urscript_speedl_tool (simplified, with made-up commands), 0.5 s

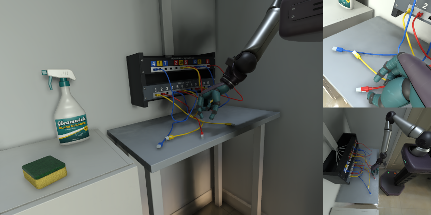R 157 172 623, -23 90 -36, -82 1 57, 11, tips 15 29 125, 15 66 125, 7 43 74, -10 40 66, -21 39 60. Base. Camera 1031, -2 20 98, 100 8 0

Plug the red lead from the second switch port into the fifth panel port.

speedl(in_tool([-0.018, 0.010, 0.049, 0.00, 0.05, 0.00]), a=5)
rq_move(225)
set_thumb([0.000, 0.000, 0.000])
set_index([0.000, 0.000, 0.000])
set_middle([0.000, 0.000, 0.000])
set_ring([0.000, 0.000, 0.000])
set_little([0.000, 0.000, 0.000])
set_base([0.000, 0.000, 0.000])
